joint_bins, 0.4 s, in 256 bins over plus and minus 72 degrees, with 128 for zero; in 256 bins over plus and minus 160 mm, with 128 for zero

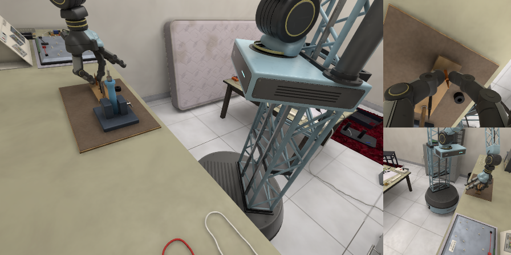R joints -18 43 -21 105 14 38 107, 701 0 874, -5 -9 -99, -45 -89 11, 4, tips 0 -16 176, 30 124 157, 0 12 178, -30 124 157. Torso joints 516. Camera 323 682 1209, -3 -79 -61, -99 -5 10

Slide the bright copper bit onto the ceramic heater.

126 123 126 128 126 133 129 0 128 131 126 128 123 132 128 122 125 128 123 132 128
